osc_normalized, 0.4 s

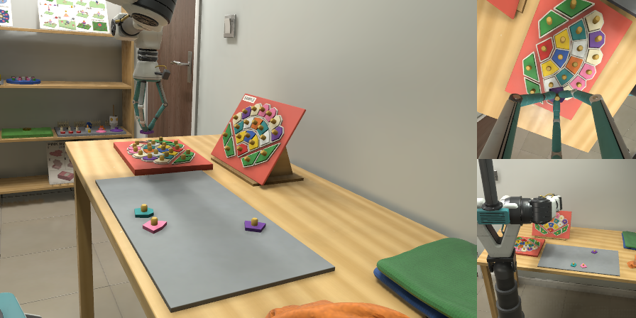R 548 51 859, -1 0 -100, -95 30 1, 8, tips 0 -8 199, 9 6 199, -10 6 199. Base. Camera -68 -1098 1125, 63 73 -26, 76 -64 6

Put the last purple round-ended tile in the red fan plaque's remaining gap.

[0.012, 0.096, -0.102, -0.004, 0.010, 0.070, 1.00, 0.000, 0.000, 0.000, 0.000, 0.000, 0.000, 0.000, 0.000, 0.000, 0.000, 0.000, 0.000]
